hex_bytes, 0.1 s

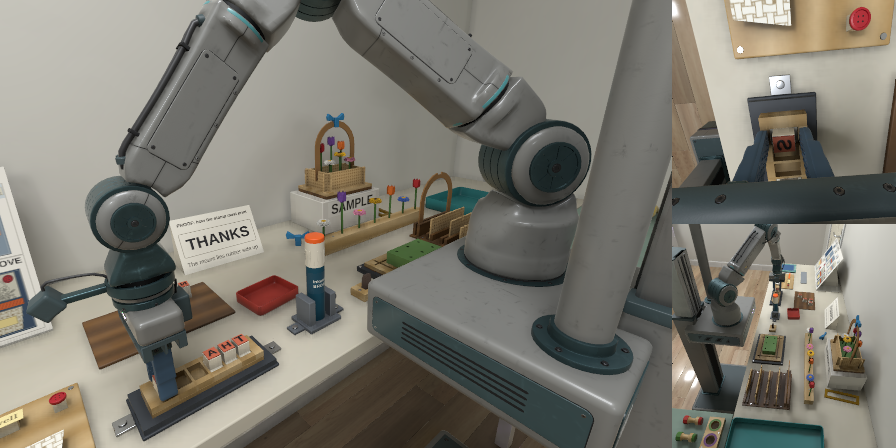R -223 341 362, -1 100 1, -67 -1 75, 32. Base. Camera 385, 0 34 94, 100 0 0

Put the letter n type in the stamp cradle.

7F98097C6800800800B51800800800
